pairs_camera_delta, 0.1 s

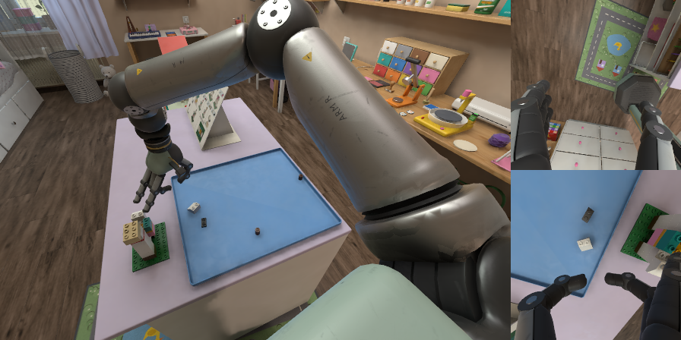R -237 47 621, -1 72 69, -65 52 -55, 23, tips 0 -21 129, 23 101 131, 0 19 131, -23 102 130. L -666 288 191, 0 72 69, 85 -36 38, 126, tips 0 76 145, 23 -74 147, 0 -74 147, -23 -74 147. Base. Head -32 43. Camera 593, 0 -72 -69

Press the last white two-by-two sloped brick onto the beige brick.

R: position x=+25 y=+34 z=+37 rotation rx=+0.0 ry=-5.8 rz=-5.6 grip=+1 thumb thumb_x=+0 thumb_y=+0 thumb_z=+0 index index_x=+0 index_y=+3 index_z=-3 middle middle_x=+0 middle_y=+0 middle_z=+0 ring ring_x=+0 ring_y=+0 ring_z=+0 | L: position x=+0 y=+0 z=+0 rotation rx=+0.0 ry=-0.1 rz=+0.1 | base forward=+0 left=+0 turn_left=+0.0
